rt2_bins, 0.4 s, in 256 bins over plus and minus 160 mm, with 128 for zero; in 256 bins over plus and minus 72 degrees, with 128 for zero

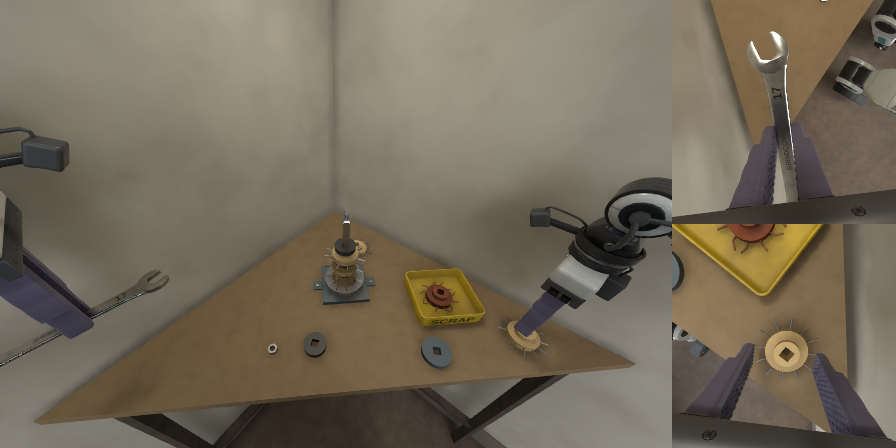R 348 -419 73, 1 2 -100, 46 -89 -1, 65. L 359 290 221, 0 0 -100, -80 -60 0, 17. Base. Camera 154 -12 506, 77 -11 -64, -14 -99 0

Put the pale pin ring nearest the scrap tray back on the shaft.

0 125 123 126 127 129 126 125 128 128 128 128 128 128 255 128 128 128
